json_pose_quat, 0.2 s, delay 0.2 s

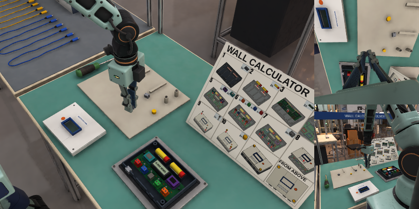R 494 -36 106, 0 1 -100, 95 31 1, 11. Base. Camera 140 -582 790, 44 52 -73, 76 -65 0
{"arm": {"position": [0.494, -0.036, 0.106], "rotation": [0.000, -0.587, -0.809, -0.004], "gripper": 0.011}, "base": [0.000, 0.000, 0.000]}

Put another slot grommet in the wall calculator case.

{"arm": {"position": [0.441, -0.120, 0.106], "rotation": [0.000, -0.649, -0.761, -0.003], "gripper": 0.000}}
